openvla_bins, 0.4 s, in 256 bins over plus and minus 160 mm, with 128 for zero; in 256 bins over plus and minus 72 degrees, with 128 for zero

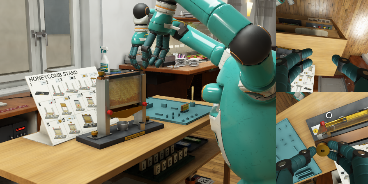R 14 -118 1580, 0 98 20, -86 10 -50, 20, tips 0 -19 145, 12 19 146, -12 18 147. L 38 -89 1054, -25 92 30, -52 14 -84, 38, tips 0 28 146, 12 -27 146, -12 -27 147. Base. Camera 480, 0 -98 -19

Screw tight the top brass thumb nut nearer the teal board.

128 128 127 129 200 143 4 128 135 125 128 122 127 128 123 126 128 128 128 128 128 128 77 128 128 128 128 128 128 128 128 128 128 128 128
